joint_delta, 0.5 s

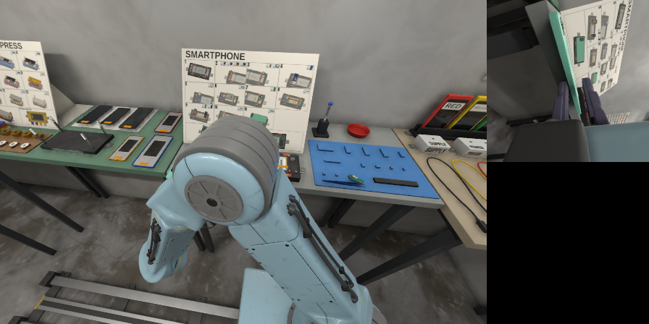R joints -65 32 20 128 -144 122 26, 316 390 -2, 100 1 3, -3 -1 100, 20. Torso joints 258. Base. Head 8 46. Camera 20 196 427, 69 10 -72, 14 -99 0

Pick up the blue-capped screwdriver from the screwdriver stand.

R696320703504806228525500 B500500500
